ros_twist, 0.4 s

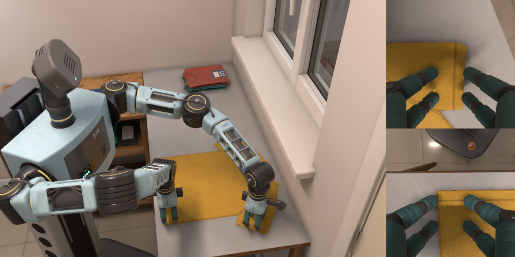R 319 75 32, 0 0 -100, -50 87 0, 30, tips 19 -23 132, 19 24 131, -19 24 131, -19 -24 131. L 600 155 31, 0 0 -100, -3 -100 0, 29, tips 19 23 131, 19 -23 131, -19 -23 131, -19 23 131. Base. Camera 739 -652 1119, -30 70 -65, 93 37 -3

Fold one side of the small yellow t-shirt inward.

right_twist: {linear: {x: 0.003, y: 0.003, z: -0.026}, angular: {x: 0.00, y: 0.00, z: 0.00}}
right_gripper: {position: 0.030}
right_thumb: {thumb_x: 0.000, thumb_y: 0.000, thumb_z: 0.000}
right_index: {index_x: 0.000, index_y: 0.000, index_z: 0.000}
right_middle: {middle_x: 0.000, middle_y: 0.000, middle_z: 0.000}
right_ring: {ring_x: 0.000, ring_y: 0.000, ring_z: 0.000}
left_twist: {linear: {x: 0.001, y: -0.002, z: -0.023}, angular: {x: 0.00, y: 0.01, z: -0.02}}
left_gripper: {position: 0.029}
left_thumb: {thumb_x: 0.000, thumb_y: 0.000, thumb_z: 0.000}
left_index: {index_x: 0.000, index_y: 0.000, index_z: 0.000}
left_middle: {middle_x: 0.000, middle_y: 0.000, middle_z: 0.000}
left_ring: {ring_x: 0.000, ring_y: 0.000, ring_z: 0.000}
cmd_vel: {linear: {x: 0.000, y: 0.000}, angular: {z: 0.000}}
